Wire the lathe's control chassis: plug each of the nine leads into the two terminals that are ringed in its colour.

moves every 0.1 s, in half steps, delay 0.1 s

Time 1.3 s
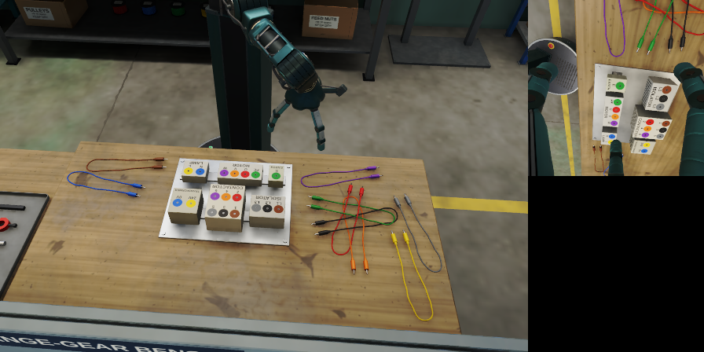C551 R525700453500600500453500412148t500416653i573542653m427542653e490636497

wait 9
Rt500501500i499499500m501499500
Rt500505500i493496501m507496501
Rt500524506i478488506m522488506
Rt500532507i478488505m522488505
Rt500532504i478487503m522487503
Rt500536498i478487500m522487500
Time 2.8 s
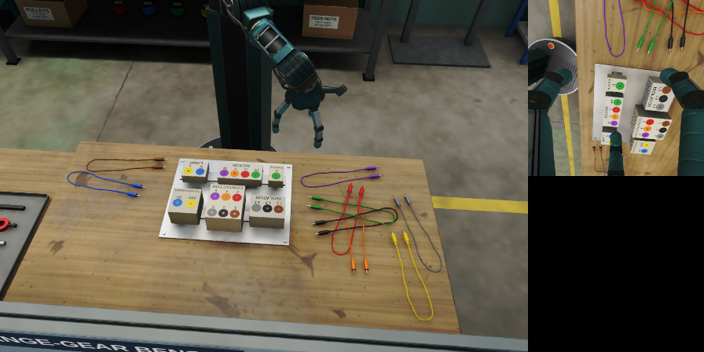C551 R525700453500600500453500412111t500437658i556532657m444532657e490636497

Rt500538492i480489499m520489499
Rt500537485i484491497m516491497
Rt500534480i489494496m511494496
Rt500530476i493496496m507496496
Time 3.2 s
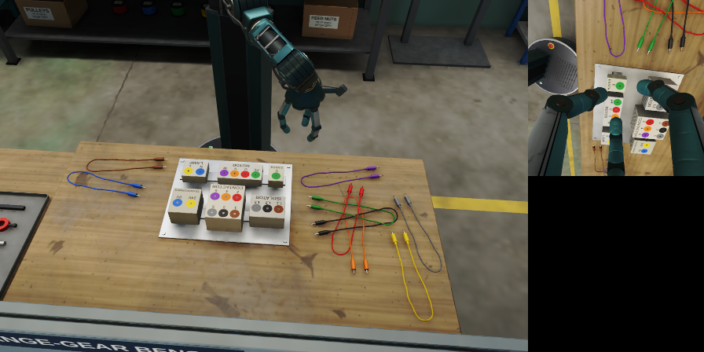C551 R525700453500600500453500412042t500485651i532518657m468518657e490636497

Rt500524478i496497497m504497497
Rt500519481
Rt500516483
Rt500509483i493496500m507496500
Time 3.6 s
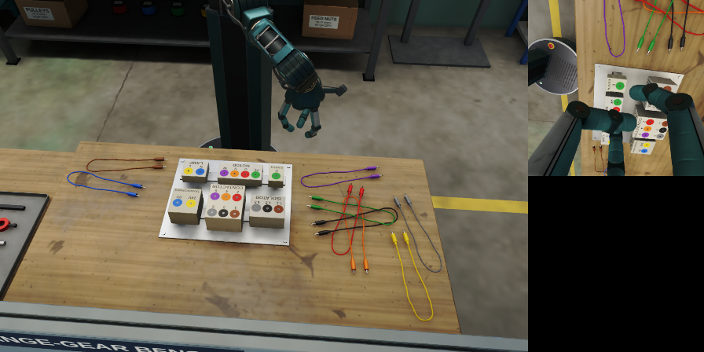C551 R525700453500600500453500412034t500520623i524514652m476514652e490636497

Rt500504489
hold
Rt500500495
hold
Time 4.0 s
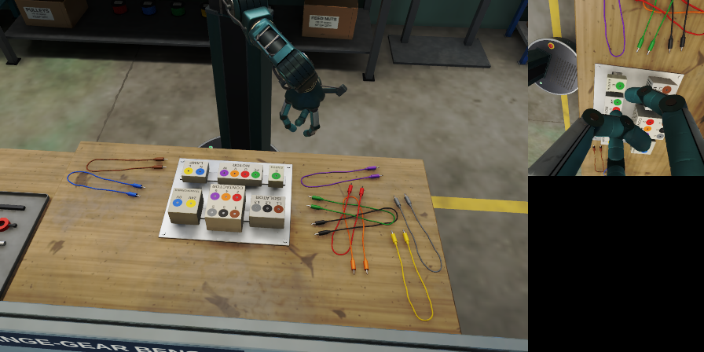C551 R525700453500600500453500412031t500529607i518510652m482510652e490636497

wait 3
Rt500500501
hold
Rt500500501
Rt500500501
Rt500500502
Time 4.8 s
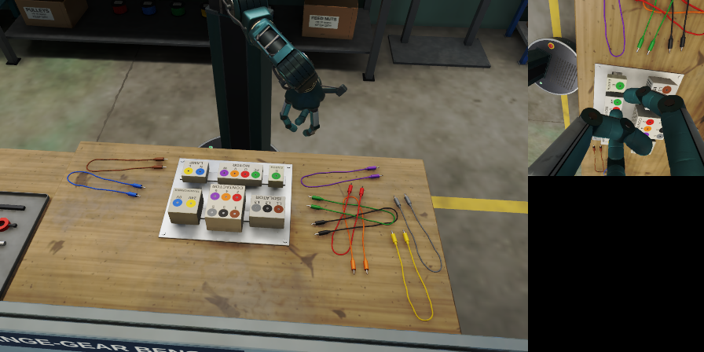C551 R525700453500600500453500412029t500529604i517510652m483510652e490636497

Rt500500502
B504500494
B511500483
B519499469
R493502492 B527499456
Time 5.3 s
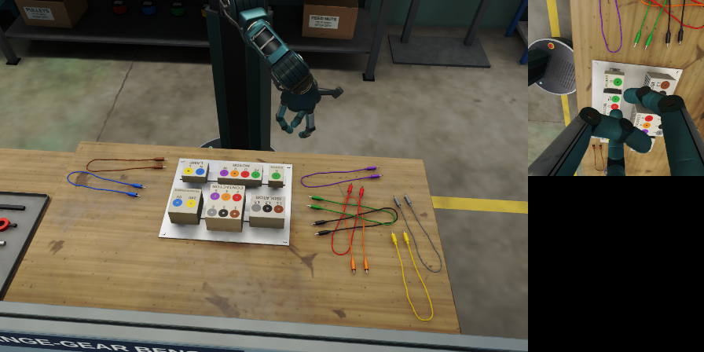C551 R520699449500600500451499413029t500529606i517510652m483510652e487636495

R489502493 B534498446
B540498437
B544497430
B547497425
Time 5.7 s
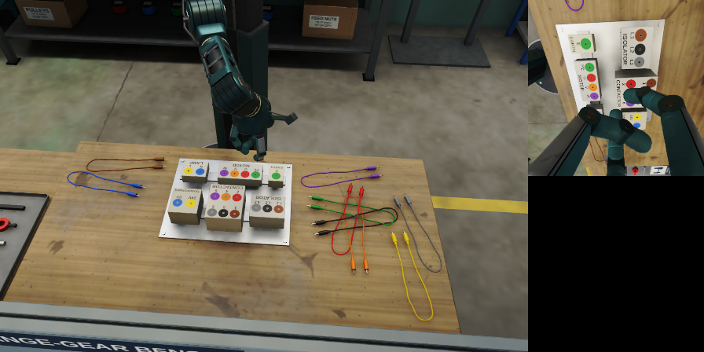C551 R488700429500600500437500422029t500529606i517510652m483510652e465636481

B549496422
R498500500 B549496422
R496500500 B548496424
B547497428
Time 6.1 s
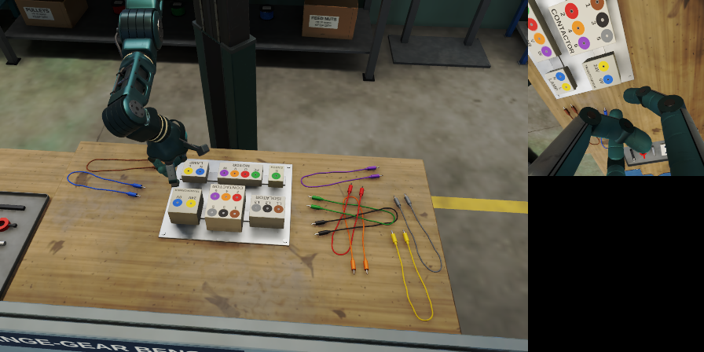C551 R438700410500600500421500439029t500529606i517510652m483510652e429636467

B543497433
B538497439
B532498448
B526499461
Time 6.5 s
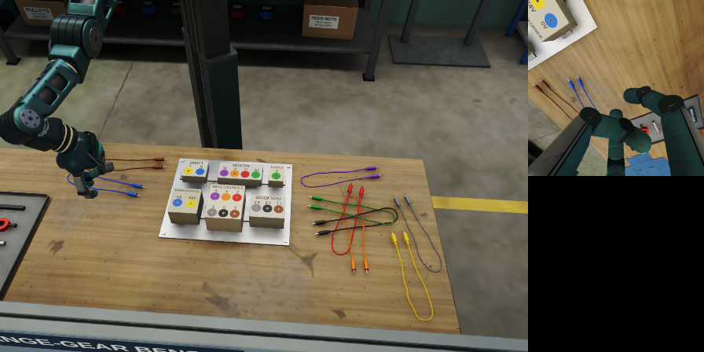C551 R393700404500600500410500456029t500529606i517510652m483510652e395636461

R506498502 B518499473
R508498499 B510499484
R510498499
hold
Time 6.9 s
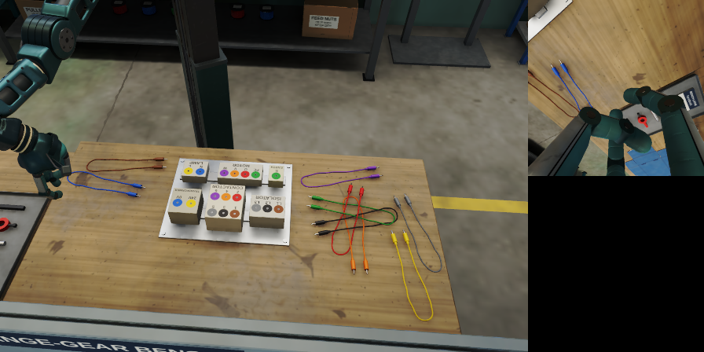C551 R378700404500600500408500462029t500529606i517510652m483510652e379636461

hold
hold
hold
hold
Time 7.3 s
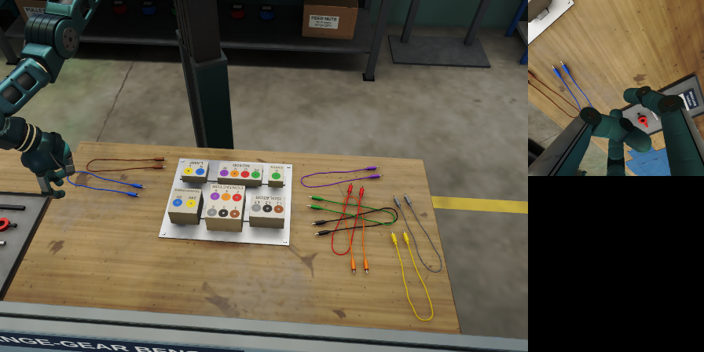C551 R379699404500600500408500462029t500529606i517510652m483510652e380636461

hold
hold
hold
R500502494496504500500 B500500500
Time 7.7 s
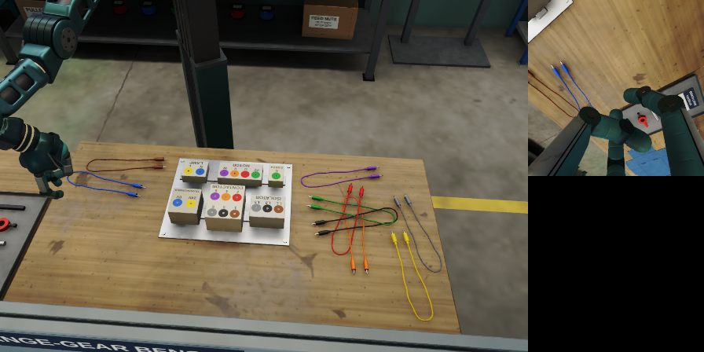C551 R379700404500600500408500462029t500529606i517510652m483510652e379636461

R497506486490508501500
R497510482484514499500
R499508482478520498500
R501504490474524496500
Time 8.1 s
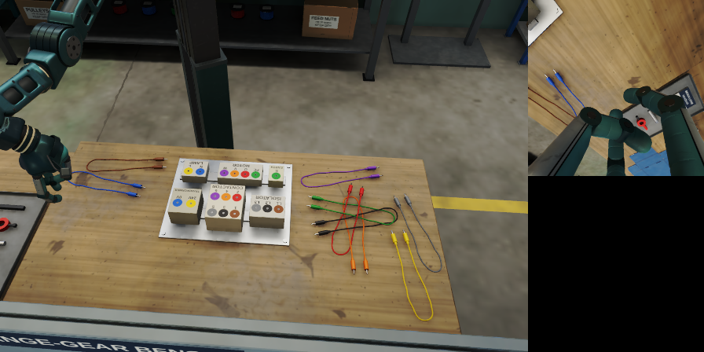C551 R378701401500600492405497469029t500529606i517510652m483510652e379642463

R504502502474524496500
R503502520476524494500
R504504534476522494500
R505512548474524494500
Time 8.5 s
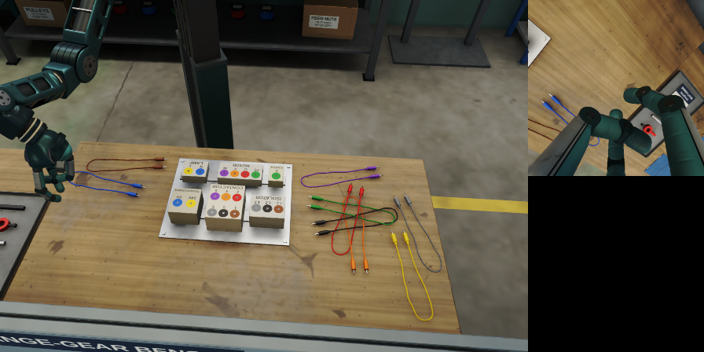C551 R379701402501596474401497487029t500529606i517510652m483510652e380662473

R508522558475528492500
R511542575496524474500
R516562591519516453500
R517574599528512440500
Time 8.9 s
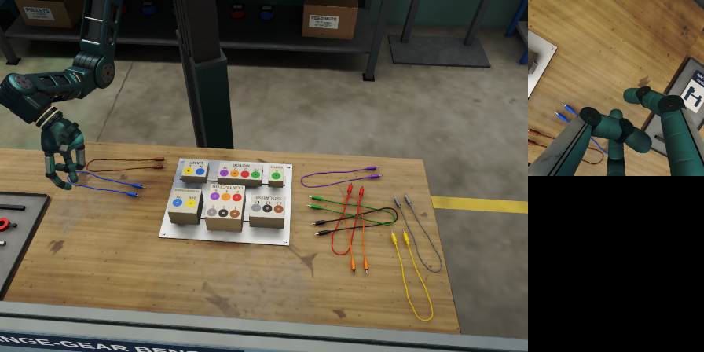C551 R381708416508593465401510504029t500529606i517510652m483510652e382681491

R517578599526512438500
R519580601520512440500
R521582599516512445500
R522576585511506457500
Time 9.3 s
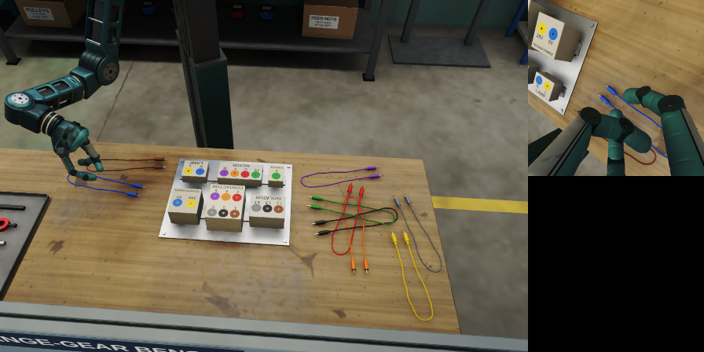C551 R386724437546586479415550517029t500529606i517510652m483510652e380689506

R519570567508498469500
R519560541505494484500
R515546519502494494500
R510526505
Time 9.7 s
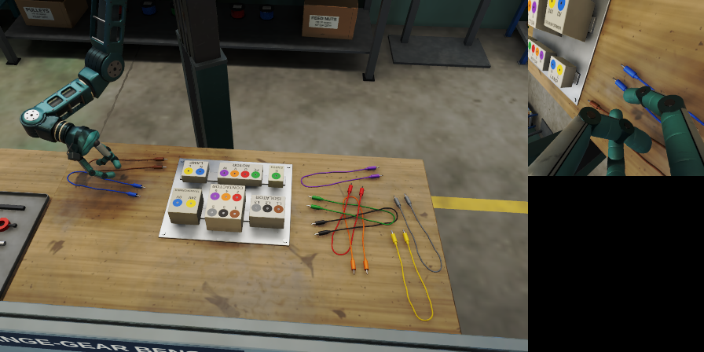C551 R391738450562577483426564520029t500529606i517510652m483510652e381692515

hold
hold
hold
R504526504
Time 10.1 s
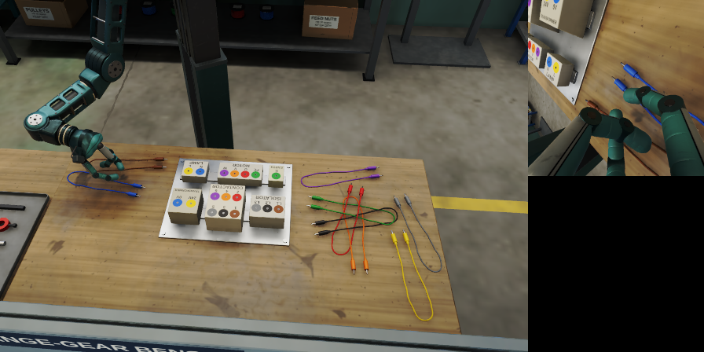C551 R392740450562577484426564519029t500529606i517510652m483510652e381692514

R509548507500504500500
R506540506
hold
hold
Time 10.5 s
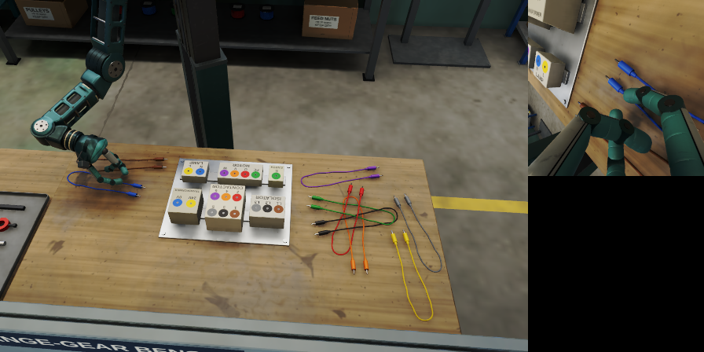C551 R393747451562576483426564520029t500529606i517510652m483510652e381693515

hold
R510510497
R518522495
R522526495
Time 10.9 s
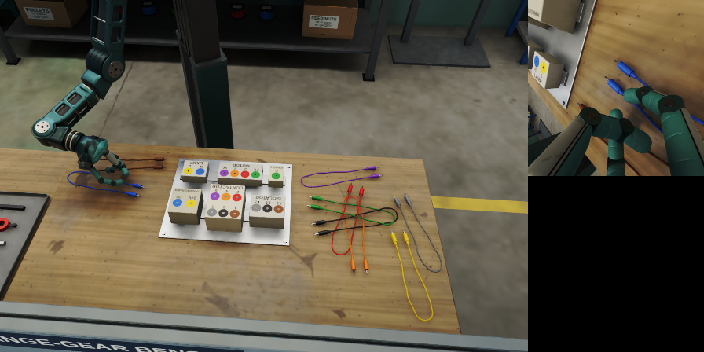C551 R394748451562577483426564520029t500529606i517510652m483510652e381693515

R518526495
R514524495
R508520497
R504514498
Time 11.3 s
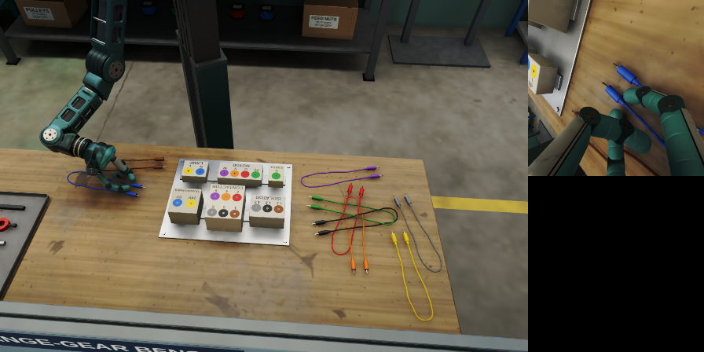C551 R397754450562577483426564520029t500529606i517510652m483510652e382692513

R502510500
Ri501501501m499501501
Ri502501502m497502502
Ri503502503m496502503
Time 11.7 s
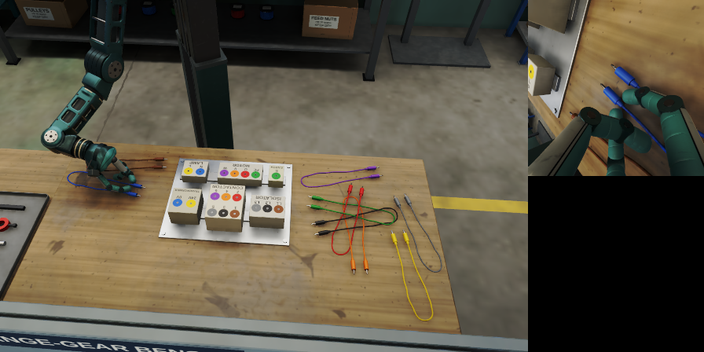C551 R397754450562576482426564520027t500529606i516509651m484509651e381691512

Ri504502503
R502508502502500500500i506503503m495503503
Ri507504503m494504503
hold
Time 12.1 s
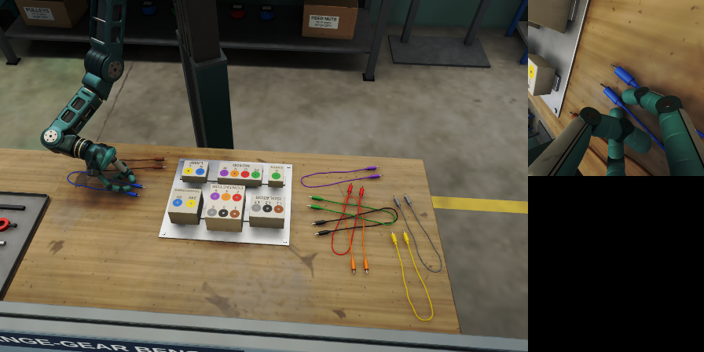C551 R397754450562576482426564520026t500529606i515509652m485509652e381692512

Ri495497500m505497500
Ri489494494m511494494
hold
Ri493496495m507496495
hold
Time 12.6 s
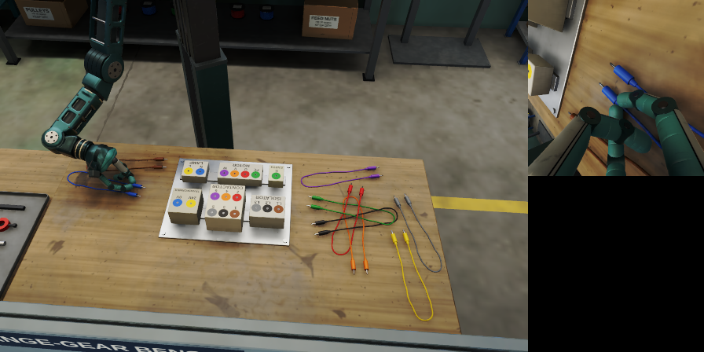C551 R398755450562577483426564521016t500529606i509505649m491505649e381692512

Ri494496496m506497496
R500500500t500500497i493496496m507496496
Rt500499498
Rt500499498i492496496m507496496
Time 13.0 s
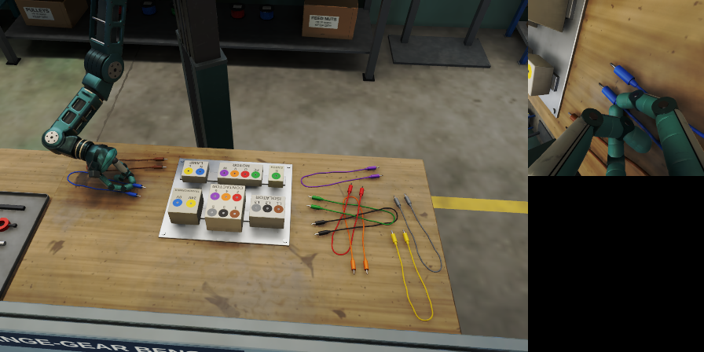C551 R398755450562577483426564521016t500529606i508505649m492505648e381691512

Rt500499498i492496495m508496495
hold
hold
R500504500t500501504i492495495m508495495
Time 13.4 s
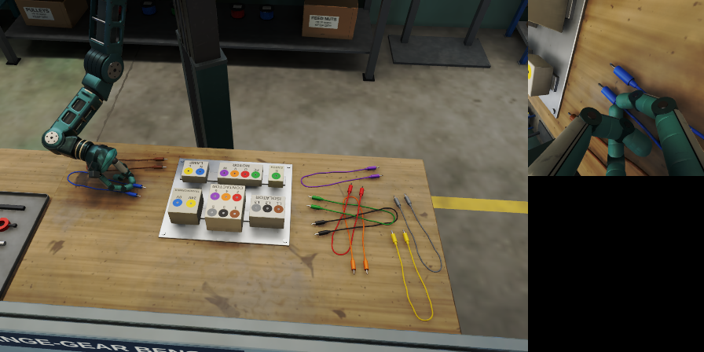C551 R398755450562577483426564521015t500528602i508505649m492505648e381691512

R502506500i491495494m509495494
R502506500
R502502500t500501501
R500490500t500500498i492495495
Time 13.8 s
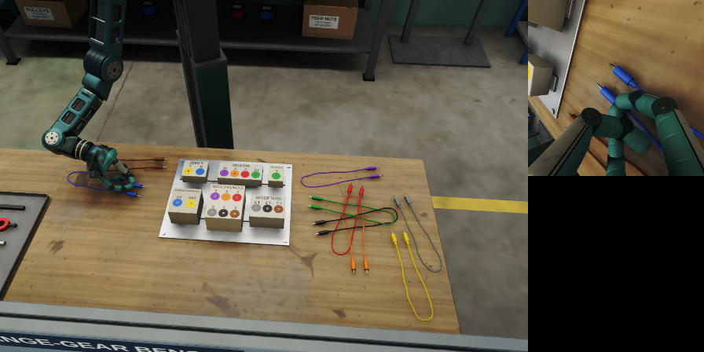C551 R398756450562576483426564520015t500529606i508504648m492505648e381691511

R500474500
R500464500
R500464502
R500476502
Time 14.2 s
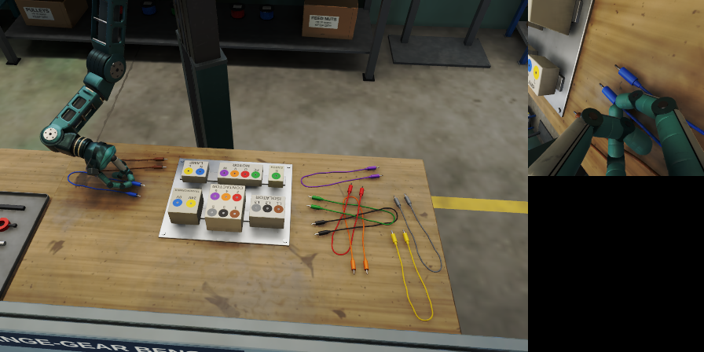C551 R398751450562577483426564521015t500529604i508504648m492505648e383693514

hold
hold
hold
hold
